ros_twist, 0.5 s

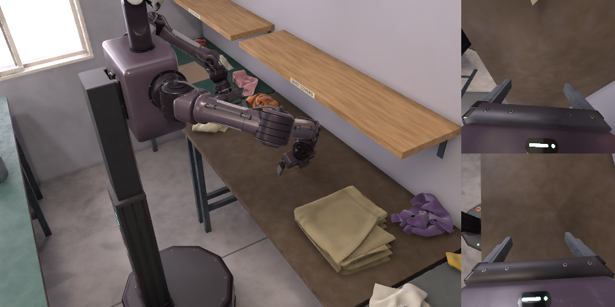R 489 -207 132, 9 49 -87, 100 -2 9, 110. L 469 230 127, 9 -52 -85, 100 5 8, 110. Base. Camera -253 -1301 1176, 33 74 -59, 89 -45 -7

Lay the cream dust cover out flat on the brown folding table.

right_twist: {linear: {x: 0.000, y: 0.000, z: 0.000}, angular: {x: 0.00, y: 0.00, z: 0.00}}
right_gripper: {position: 0.110}
left_twist: {linear: {x: 0.000, y: 0.000, z: 0.000}, angular: {x: 0.00, y: 0.00, z: 0.00}}
left_gripper: {position: 0.110}
cmd_vel: {linear: {x: -0.007, y: 0.157}, angular: {z: 0.000}}
